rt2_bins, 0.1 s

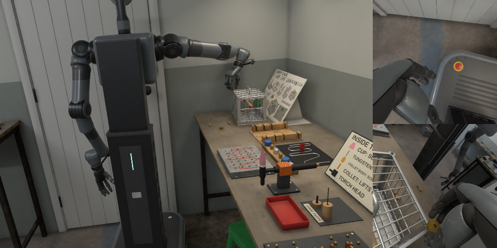R 417 -578 1014, 0 0 -100, -54 84 0, 24, tips 16 26 123, 25 66 124, 6 67 124, -13 41 61. L 70 200 540, -40 -65 -65, -47 -47 75, 96, tips 17 13 122, 29 -106 123, 6 -107 125, -18 -107 121. Base. Camera -1501 -318 1440, 95 3 -32, 1 -100 -7

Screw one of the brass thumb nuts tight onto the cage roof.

0 129 129 128 128 128 126 210 128 129 128 128 128 128 128 127 128 128 128 128 128 128 128 128 128 128 0 128 128 128 128 128 128 128 128 128 128 128 128 128 128 128
